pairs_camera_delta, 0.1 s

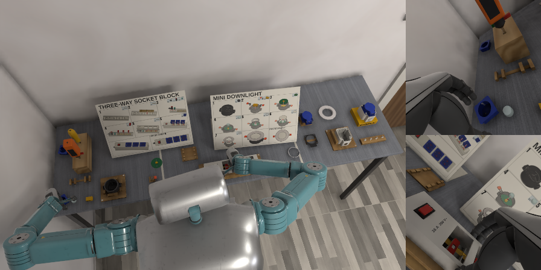R 136 135 1581, 4 49 87, -19 -85 49, 49, tips 15 8 124, 20 72 125, 4 73 124. L -643 303 1496, 4 49 87, 66 64 -40, 63, tips 15 -8 124, 21 -86 125, 4 -86 125. Base. Camera 1498, -4 -49 -87

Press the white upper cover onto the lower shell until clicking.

R: position x=+2 y=+2 z=+1 rotation rx=-0.2 ry=+0.2 rz=-0.2 grip=-13 thumb thumb_x=+0 thumb_y=+1 thumb_z=+0 index index_x=+0 index_y=+0 index_z=+1 middle middle_x=+0 middle_y=+0 middle_z=+1 | L: position x=-4 y=-1 z=+1 rotation rx=-0.1 ry=+0.0 rz=+0.0 grip=+1 thumb thumb_x=+0 thumb_y=+0 thumb_z=+0 index index_x=+0 index_y=+0 index_z=+0 middle middle_x=+0 middle_y=-1 middle_z=+0
